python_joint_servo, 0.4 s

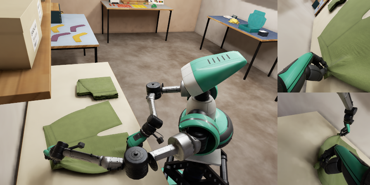R joints 86 -4 -88 106 -137 82 -111, 333 227 879, 0 1 -100, 76 65 1, 0, tips 19 45 122, 26 56 126, 6 51 123, -10 43 56, -22 42 51. L joints 95 49 -93 49 116 -50 -52, 688 393 853, 9 9 -99, -77 63 -1, 0, tips 18 -50 121, 25 -59 126, 5 -45 120, -10 -43 56, -22 -42 51. Torso joints 199. Base. Camera 177 905 1748, 20 -81 -56, -95 -30 9
right.servo_j([1.509, -0.066, -1.541, 1.855, -2.396, 1.433, -1.935])
right.gripper.move(0.000)
right.move_thumb(0.019, 0.045, 0.122)
right.move_index(0.026, 0.056, 0.126)
right.move_middle(0.006, 0.051, 0.123)
right.move_ring(-0.010, 0.043, 0.056)
right.move_little(-0.022, 0.042, 0.051)
left.servo_j([1.654, 0.859, -1.618, 0.857, 2.017, -0.880, -0.904])
left.gripper.move(0.000)
left.move_thumb(0.018, -0.050, 0.121)
left.move_index(0.025, -0.059, 0.126)
left.move_middle(0.005, -0.045, 0.120)
left.move_ring(-0.010, -0.043, 0.056)
left.move_little(-0.022, -0.042, 0.051)
torso.move(0.199)
base.move(0.000, 0.000, 0.000)

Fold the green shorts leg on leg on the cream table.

right.servo_j([1.543, -0.051, -1.536, 1.864, -2.357, 1.418, -1.926])
right.gripper.move(0.001)
right.move_thumb(0.022, 0.081, 0.099)
right.move_index(0.019, 0.034, 0.115)
right.move_middle(0.004, 0.036, 0.113)
right.move_ring(-0.011, 0.043, 0.056)
right.move_little(-0.021, 0.042, 0.051)
left.servo_j([1.663, 0.867, -1.624, 0.880, 2.004, -0.875, -0.897])
left.move_thumb(0.021, -0.081, 0.100)
left.move_index(0.019, -0.033, 0.115)
left.move_middle(0.005, -0.036, 0.114)
left.move_little(-0.021, -0.042, 0.051)
